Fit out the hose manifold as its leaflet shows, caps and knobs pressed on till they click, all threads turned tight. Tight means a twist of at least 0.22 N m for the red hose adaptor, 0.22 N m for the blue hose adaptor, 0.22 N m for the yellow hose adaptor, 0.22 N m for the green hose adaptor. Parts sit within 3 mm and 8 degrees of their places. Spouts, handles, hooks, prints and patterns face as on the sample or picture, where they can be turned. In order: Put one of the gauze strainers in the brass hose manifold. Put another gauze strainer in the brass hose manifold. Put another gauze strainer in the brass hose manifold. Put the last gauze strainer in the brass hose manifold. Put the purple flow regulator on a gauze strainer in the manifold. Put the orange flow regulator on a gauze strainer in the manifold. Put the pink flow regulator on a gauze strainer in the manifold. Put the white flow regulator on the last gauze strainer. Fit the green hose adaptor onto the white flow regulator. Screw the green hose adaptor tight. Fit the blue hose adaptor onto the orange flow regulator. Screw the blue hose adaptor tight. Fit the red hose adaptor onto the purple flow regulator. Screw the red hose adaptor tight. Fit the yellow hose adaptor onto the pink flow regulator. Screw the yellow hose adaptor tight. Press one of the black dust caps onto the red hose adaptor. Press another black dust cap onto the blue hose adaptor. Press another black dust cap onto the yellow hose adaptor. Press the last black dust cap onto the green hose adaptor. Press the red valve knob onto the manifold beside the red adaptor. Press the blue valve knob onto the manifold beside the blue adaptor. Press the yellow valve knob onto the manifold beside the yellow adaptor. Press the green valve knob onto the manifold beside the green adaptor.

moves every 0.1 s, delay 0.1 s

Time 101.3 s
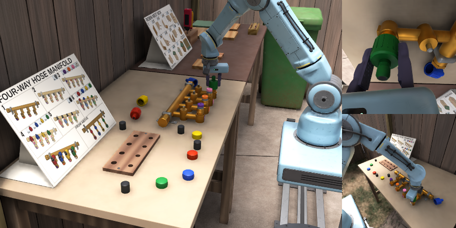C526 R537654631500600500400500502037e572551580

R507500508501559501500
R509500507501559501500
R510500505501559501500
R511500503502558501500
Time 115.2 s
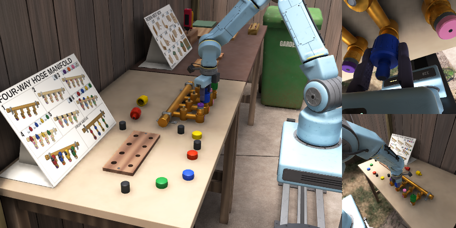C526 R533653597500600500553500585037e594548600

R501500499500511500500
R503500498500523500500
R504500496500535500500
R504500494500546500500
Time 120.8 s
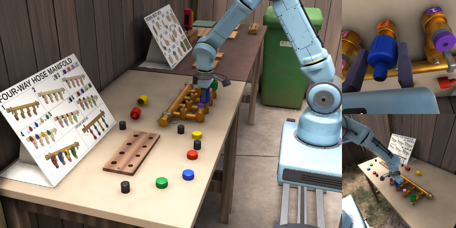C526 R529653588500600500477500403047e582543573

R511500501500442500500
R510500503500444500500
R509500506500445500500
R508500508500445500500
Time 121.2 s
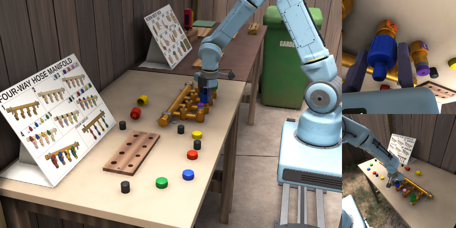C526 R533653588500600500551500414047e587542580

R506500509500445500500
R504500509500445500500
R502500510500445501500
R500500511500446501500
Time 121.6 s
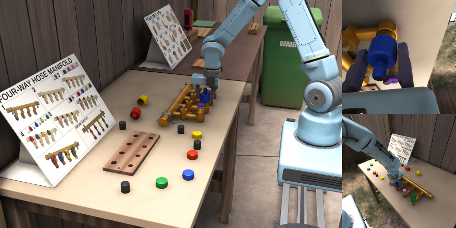C526 R536653593500600500600499491047e591543588

R498500510501447500500
R495500509501449500500
R495500507500454500500
R495501504500464500500
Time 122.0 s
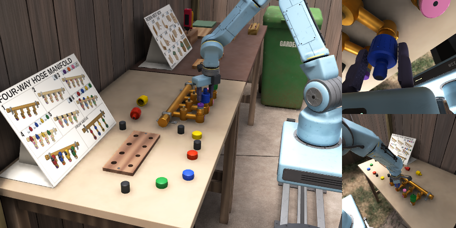C526 R535653596500600501582500557047e594546596

R494500501500475500482
R496500499500487500500
hold
hold
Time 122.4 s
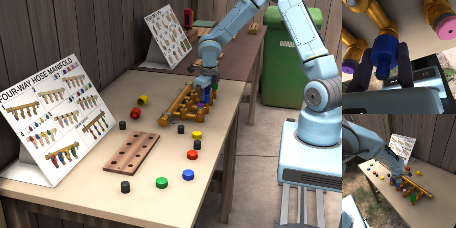C526 R533653597500600500553500585037e594548601

hold
hold
R502500499500511500500
R503501497499523500500
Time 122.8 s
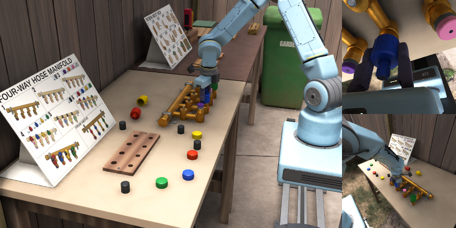C526 R533653597500600500553500585037e594548601

R504501495499536500500
R504501494499546500500
R504501492499552500500
R502501491499554500500
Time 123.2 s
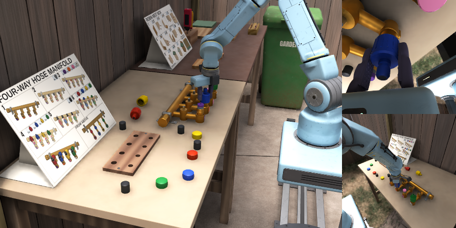C526 R535653595500600500592500539037e593546595

R500501491499556500500
R499501491499556500500
R497501492499555500500
R495501493499556500500
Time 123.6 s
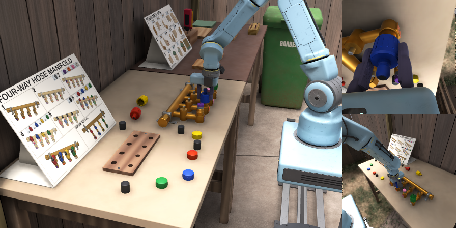C526 R535653591500600500591500458037e590543586

R494501494499556500500e491499487
R493501495499555500500e491500488
R492501497499556500500e490501486
R491501499499558500500e489502486
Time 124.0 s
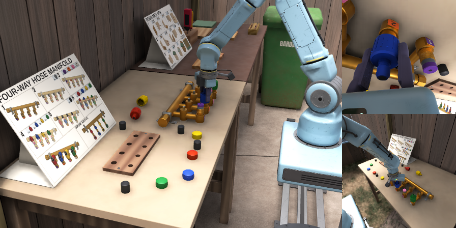C526 R532653589500600500529500404037e586542579

R491501501500558500500e489502487
R492501503500559501500
R493501505499559501500
R494501507500559501500
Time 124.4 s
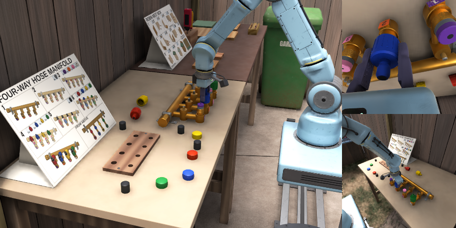C526 R528653589500600500444500417037e581543573

R496501508500558501500
R497501509500559501490
R499501510500558501500
R501501510500558501500
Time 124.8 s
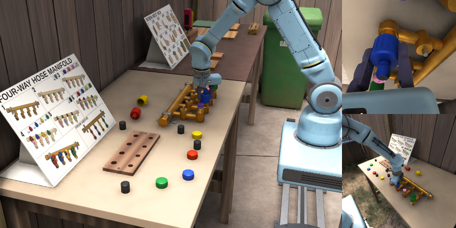C526 R526653593501600500400501491036e576544567

R504501510500559501500
R505501510501559501500
R507501508501559501500
R509501507501558501500
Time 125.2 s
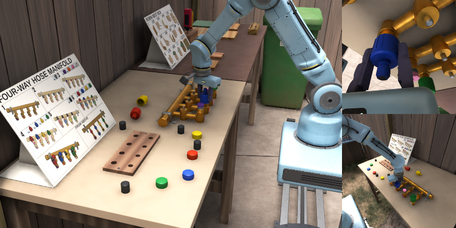C526 R527653596501600499430501571036e573546561

R510500505501558501500
R510500503502558501500e496502483
R510500502502556501500
R510500500502552501500
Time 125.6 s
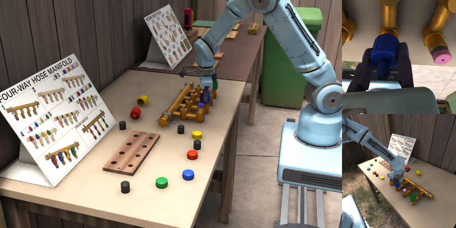C526 R531653597500600498510501599036e570547554

R508500500502542500500
R506500500502531500510
R504500500502518500500
R503500501501507499500
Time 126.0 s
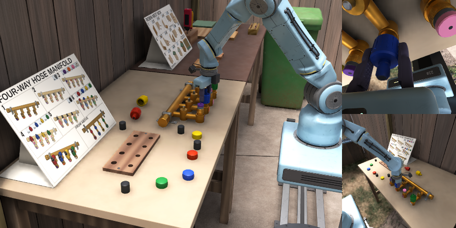C526 R533653597499600499563501578040e568549547

hold
hold
R500500501500493500500
R499500504500483500500
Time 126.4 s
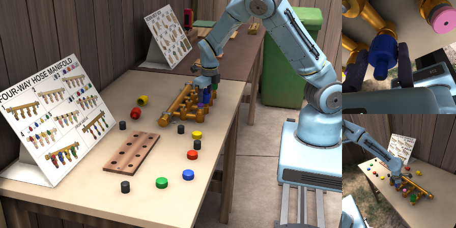C526 R534654597500600500564500577047e567549546

R497500506500470500500
R493500505500458500500
R490500503500450500500
R489500500500445499500
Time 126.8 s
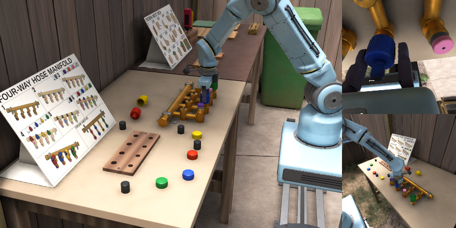C526 R532654599500600500518500598047e569548552

R489500498500442499500
R488500496500441500500
R490500493500442500500
R492500491500442499500
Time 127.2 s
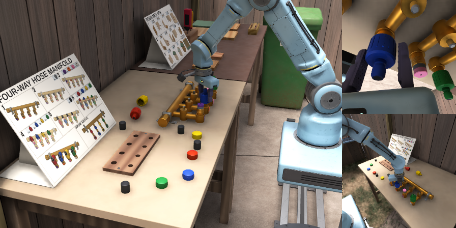C526 R527654598500600500436500577047e572546559

R494501490500442499500
R497501489500442499500
R500500488500442500500
R501500488500442500500
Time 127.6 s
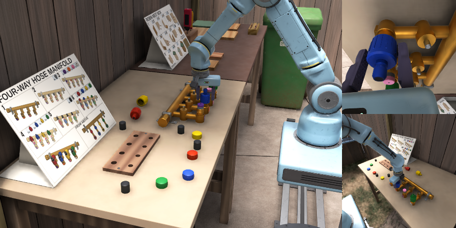C526 R525654593500600500400500499047e574545565

R504500490500442500500
R506500490500442499500
R508500492500443499500
R509500494500442500500
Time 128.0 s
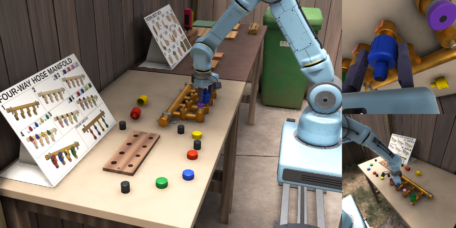C526 R527654589500600500438500422047e579544570

R511500497500442500500
R512499499500443500500
R511500501500443500500
R510500503500443500500
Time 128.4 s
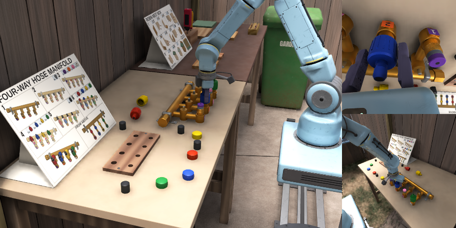C526 R531654588500600500509500400047e584542576

R509500505500444500500
R508500507500445500500
R507500509500445500500
R504500510500445500500
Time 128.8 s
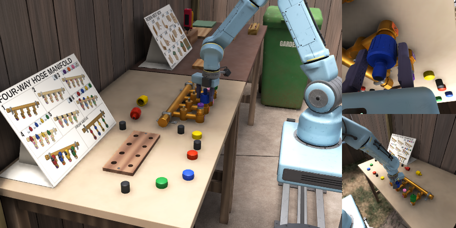C526 R535653590500600500582500442047e589542584

R502500511500444501500
R499500511500446501500
R498500510500447500500
R496501509501450500500
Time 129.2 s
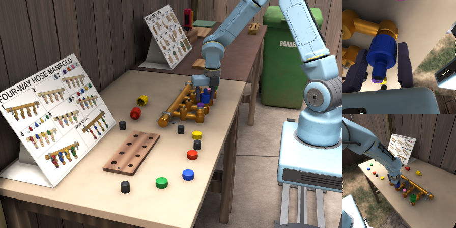C526 R536653595500600500595500531047e593544593

R495500507500454500500
R494500504500464500500
R495500501500475500482
R497500499500487500500
